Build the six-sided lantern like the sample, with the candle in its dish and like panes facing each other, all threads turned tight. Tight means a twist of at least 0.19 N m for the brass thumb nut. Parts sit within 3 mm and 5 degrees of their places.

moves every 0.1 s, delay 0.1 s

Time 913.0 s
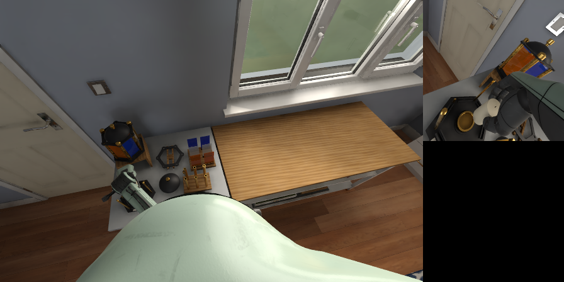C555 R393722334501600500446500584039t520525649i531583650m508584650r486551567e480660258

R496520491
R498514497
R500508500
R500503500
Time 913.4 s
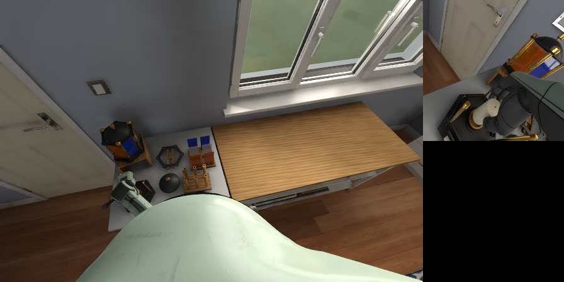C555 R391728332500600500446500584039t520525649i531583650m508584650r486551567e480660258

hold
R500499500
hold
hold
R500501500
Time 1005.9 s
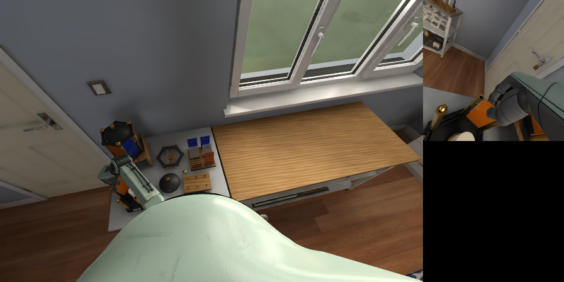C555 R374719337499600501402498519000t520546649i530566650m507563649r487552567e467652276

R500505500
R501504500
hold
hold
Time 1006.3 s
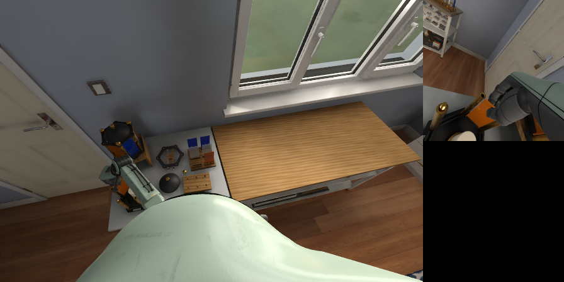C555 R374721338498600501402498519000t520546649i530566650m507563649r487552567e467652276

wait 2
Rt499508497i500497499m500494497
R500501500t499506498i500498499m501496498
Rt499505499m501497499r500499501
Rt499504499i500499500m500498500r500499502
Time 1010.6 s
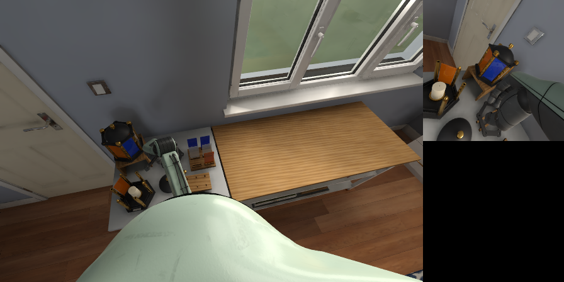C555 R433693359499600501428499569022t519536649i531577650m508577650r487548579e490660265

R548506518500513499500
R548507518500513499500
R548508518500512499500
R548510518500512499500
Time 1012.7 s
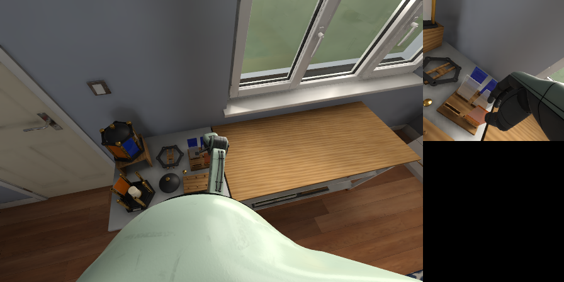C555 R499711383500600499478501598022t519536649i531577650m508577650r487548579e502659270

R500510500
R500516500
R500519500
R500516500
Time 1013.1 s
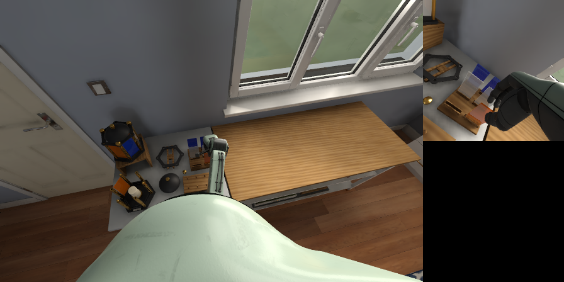C555 R499718383500600499478501598022t519536649i531577650m508577650r487548579e502659270

R500510500
R500505500
hold
hold
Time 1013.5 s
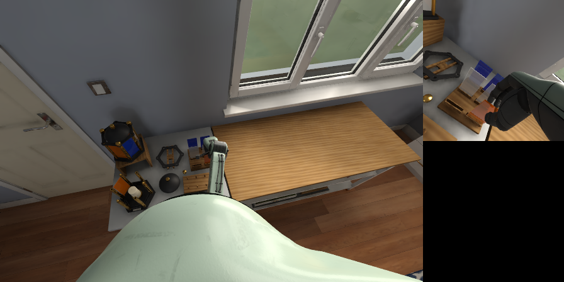C555 R499721383500600499478501598022t519536649i531577650m508577650r487548579e502659270

Rt500504500i500497500m500498500
Rt500508500i500494500m500495500
Ri500494500m500495500
Rt500507500i500493500m500494500
Rt500506500i500493500m500494500
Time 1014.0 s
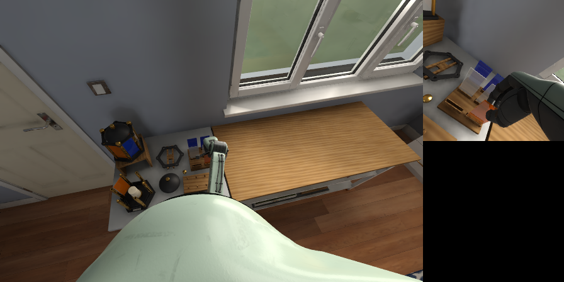C555 R499721383500600499478501598010t519543649i531571650m508573650r487548579e502659270

Rt500506500i500493500m500494500
Rt500505499i499494499m500494499
R500495500t500501499i499498499m500494500
R499489499t501507498i499496498m500498499
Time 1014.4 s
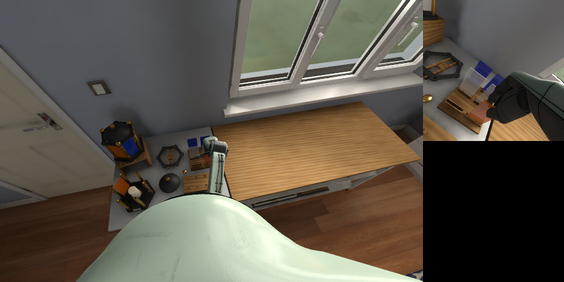C555 R499721383500600499478501598001t519546650i531565651m508566650r487548579e502659270

R496483497501499500500t501513496i499494498m499498498r500500498
R491480494500498500500t502518495i499492498m499496497r500500496
R482482488500494500500
R473485481500491500500i498492497m500493497r500500496
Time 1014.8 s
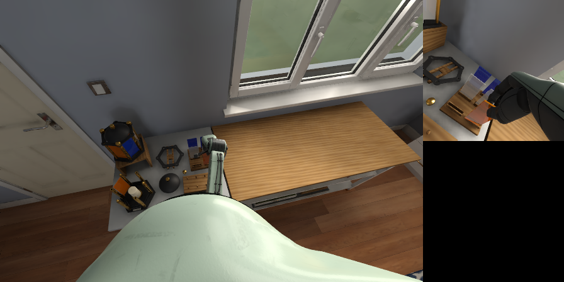C555 R496713381500600500476500597000t519548649i532565651m508567650r487548577e501660268

R466486476500488500500r500500497
R462485473500487501500r500500497
R460484471500486501500r500501497
R459484471500486501500
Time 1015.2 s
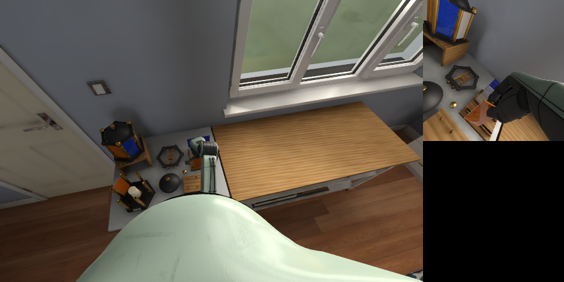C555 R480707370500600501458499591000t519548649i532565651m509567650r487548573e499661260

R459486471500486501500m499493496r500501497
R459488471500486501500
R458490471500486501500r500501497
R458493471500486501500
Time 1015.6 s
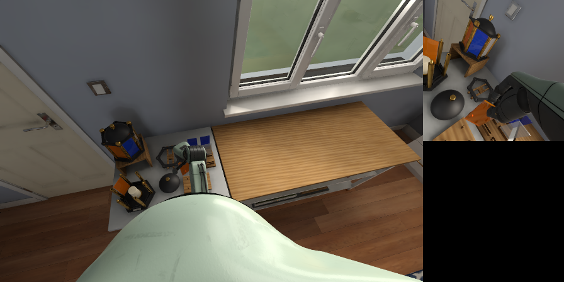C555 R460700356500600502438498578000t519548649i532565651m508567650r487550569e498662252

R458495470500486502500
R458497470500486502500r500502499
R457500470500486501500
R457502470500486501500
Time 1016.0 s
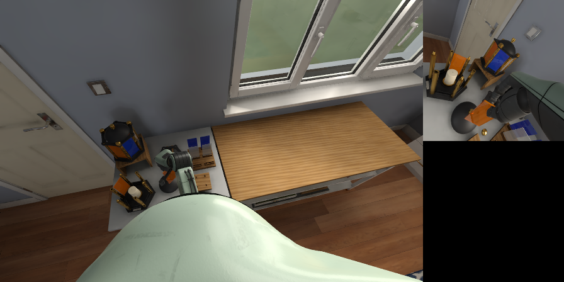C555 R443699345499600503425497566000t519548649i532565651m508567650r487551567e498663248

R458506471500486502500
R458510471499486502500
R461515472499487501500
R464517475500488501500
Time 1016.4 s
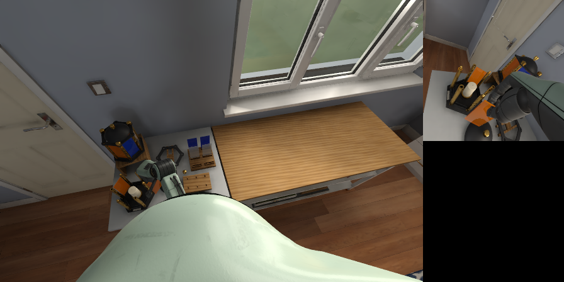C555 R423703330497600502412497546000t519548649i532565651m508567650r487552567e497663247

R472517481500490502500
R481514487500492502500
R489512493
R495510497
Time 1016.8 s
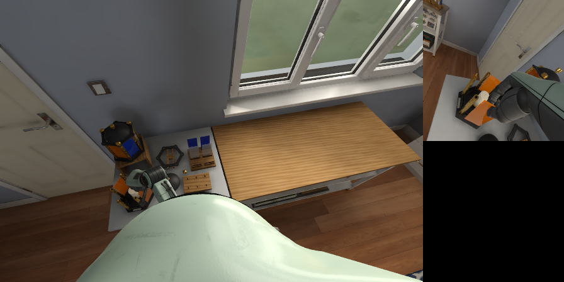C555 R414709324496600502407496536000t519548649i532565651m508567650r487552567e497663247

R498509499
R499508500
R500506500
R500503500
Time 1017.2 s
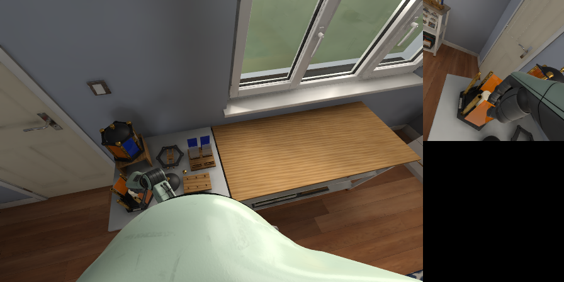C555 R413713324496600502407495536000t519548649i532565651m508567650r487552567e496663247

R500502500
R500501500500499500500
hold
hold
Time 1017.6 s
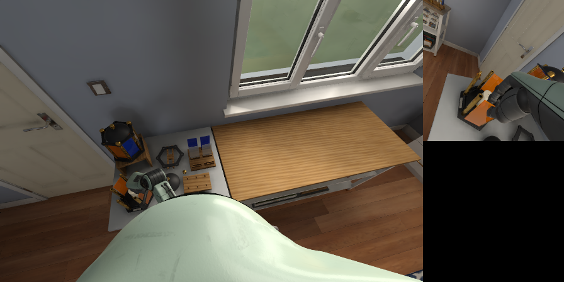C555 R413714324496600502407495535000t519548649i532565651m508567650r487552567e496663247

hold
R499500500
R498500501500501500500
R497500502
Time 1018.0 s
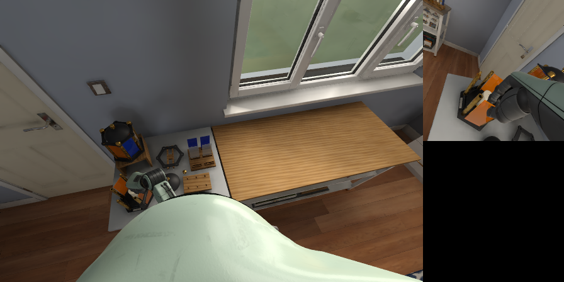C555 R413714324496600502407495536000t519548649i532565651m508567650r487552567e496663248

R495500502499502500500
R494500502
R495500502500501500500
R495500502500502500500
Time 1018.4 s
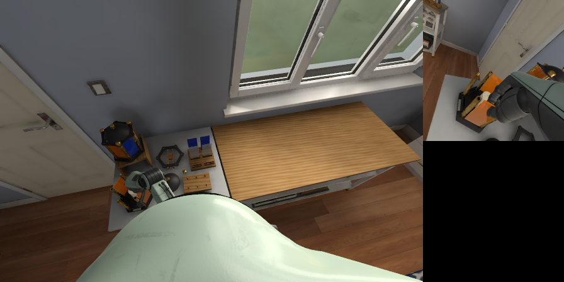C555 R411714325496600501407496538000t519548649i532565651m508567650r487552567e495662249

R495501502
R496502502499501500500
R497503502499501500500
R498504501500501500500
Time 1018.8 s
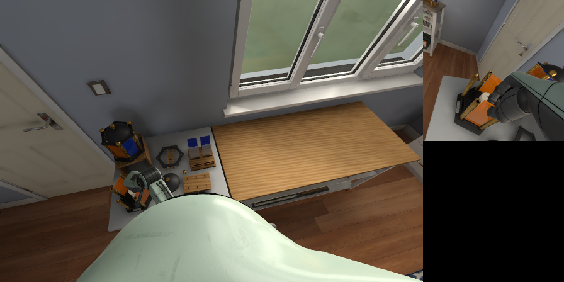C555 R409715326496600500408496540000t519548649i532565651m508567650r487552567e494662250

R499505500
R500506499
R500505500
R500505500
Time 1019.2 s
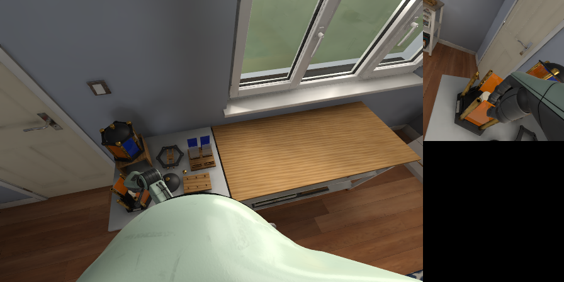C555 R408717326496600500409496540000t519548649i532565651m508567650r487552567e494662251

R500505500
R500505500
R500505500
R500505500
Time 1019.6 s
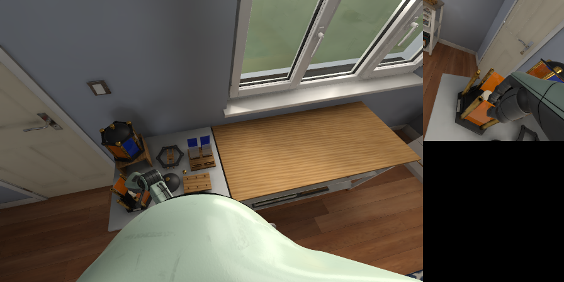C555 R408720326496600500409496540000t519548649i532565651m508567650r487552567e494662251

R500504500
R500502500
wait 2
Rt503513495i498493497m499494497
Rt502511496i498495498m499495498
R500502500t502508497m500496498
Rt502507498i499496499m500497499r500499502
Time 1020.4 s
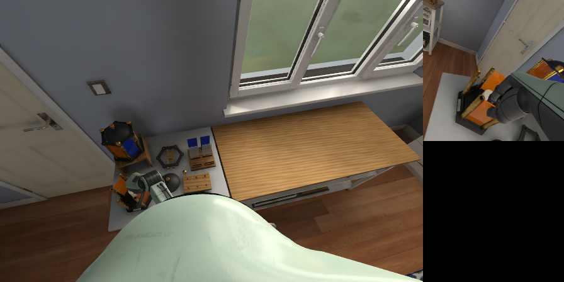C555 R408721326496600500409496540000t519548649i531565650m508567650r487552567e494662251

Rt502506498r500498503
Rt502506499i500497499r500498504
Rt502505499m500498499r500499504
Rr500499504
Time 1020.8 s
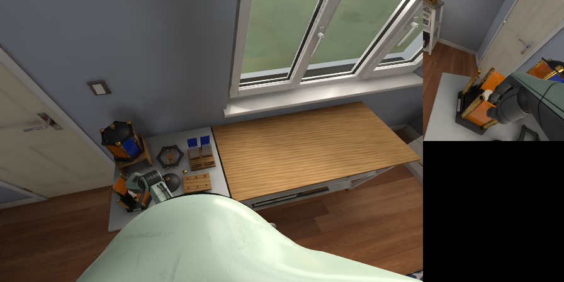C555 R408721326496600500409496540000t519547649i531565651m508567650r487550570e493662251

Rr500499503
Rt501505499r500499503
R500500500
Rr500500502
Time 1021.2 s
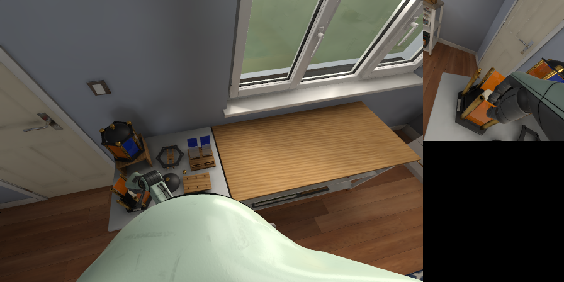C555 R408721326496600500409496540000t519547650i532565651m509567650r487549575e493662251

hold
hold
R500500500
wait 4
Rt500502500i500499500m500499500
Rt500499500i500501500m500501500
hold
hold
Rt500499500i500501500m500501500
Rt500498500i500502500m500502500
Rt500494500i500505500m500505500
Rt500494499i499506500m500506500r500500502
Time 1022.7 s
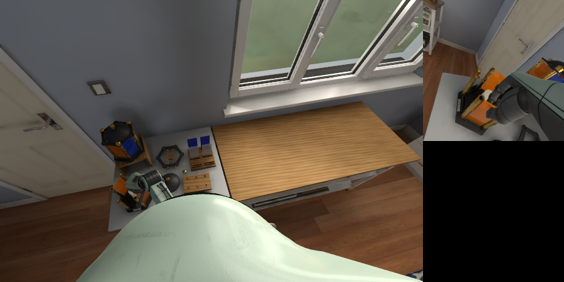C555 R408721326496600500409496540007t519543650i532568651m509571650r487549576e494662251

Rt500496499m500504500r500499503
Ri499502499m500501500
Rm500498500
Rr500500501
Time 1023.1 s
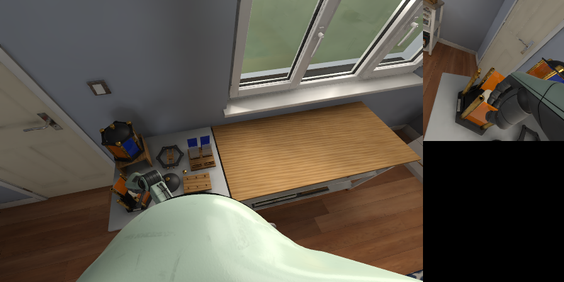C555 R408721326496600500409496540015t519539649i531572650m509574650r487548579e494662251

R500498500t500497500i500504500m500502500
R501494500t500496500m500504500
R501488499
R500482500
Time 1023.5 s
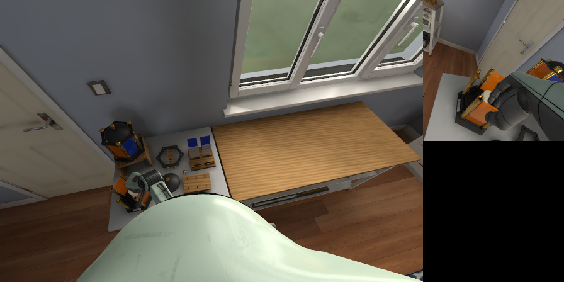C555 R408719326496600500409496540020t519537649i531576650m509576650r487548580e494662251

R500479500500501500500
R500476500500503500500
R502478502500505499500
R504481505500506499500
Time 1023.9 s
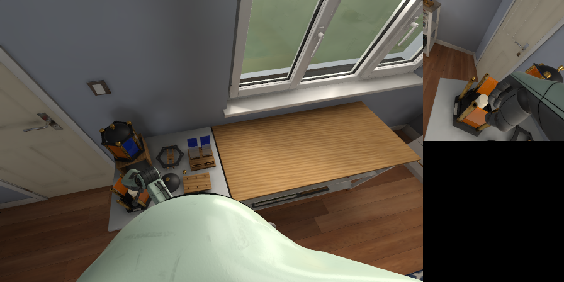C555 R409709326496600501410496544022t519536649i531576650m509577650r487548580e494662250

R510487511499507500500
R518494519499508500500
R525499527500510499500
R531500533500512499500
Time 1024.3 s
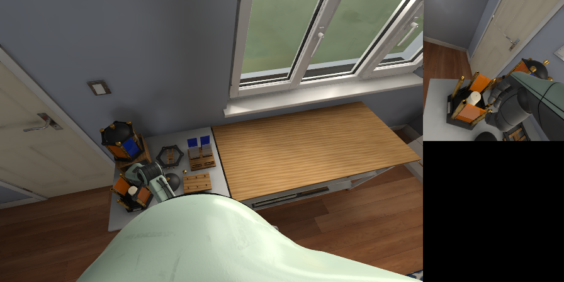C555 R416705334497600500417497555022t519536649i531576650m509577650r487548580e494662251

R534500535500513499500
R535501536500513499500
R535501536500513499500
R535500536500513499500
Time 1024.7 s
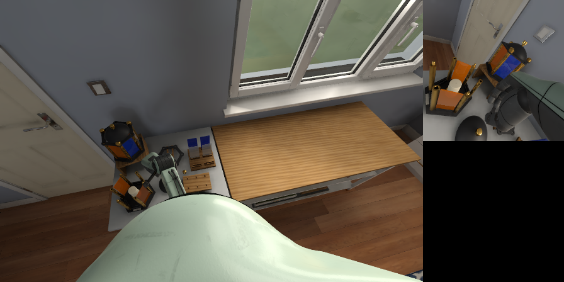C555 R430705348497600500428498569022t519536649i531576650m509577650r487548580e494662254

R535500537500514499500
R535501537500514498500
R535500536500513498500
R535500536501513499500
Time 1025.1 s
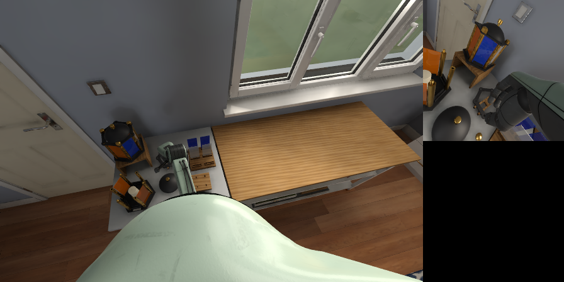C555 R445705364498600500443499582022t519536649i531576650m509577650r487548580e494661260

R534500537501513499500
R534500536500513499500
R535500536500514499500
R534500535500513498500
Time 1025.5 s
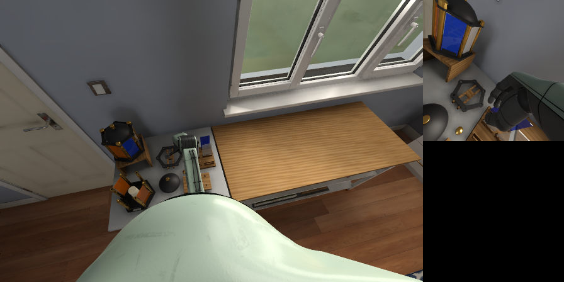C555 R461706380499600499461500592022t519536649i531576650m509577650r487548580e494659269

R529501531501511498500
R523502525501510499500
R516507517501507499500
R508512509
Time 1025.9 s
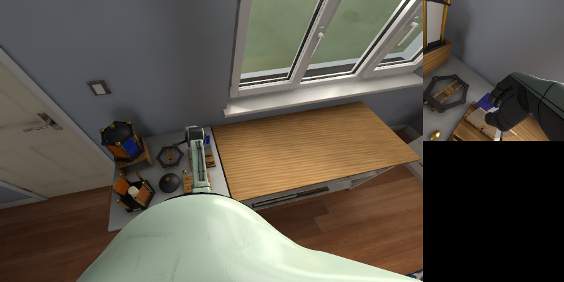C555 R473706392500600499477501597022t519536649i531576650m509577650r487548580e495657278

R503513504
R501509501500500500500
R500505500
hold
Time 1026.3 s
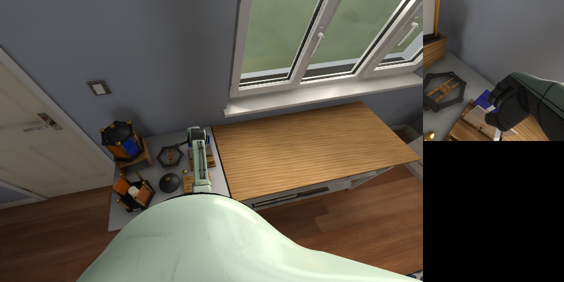C555 R475711394500600499478501598022t519536649i531576650m509577650r487548580e495656280

hold
R499501499
R499505499
R499510500
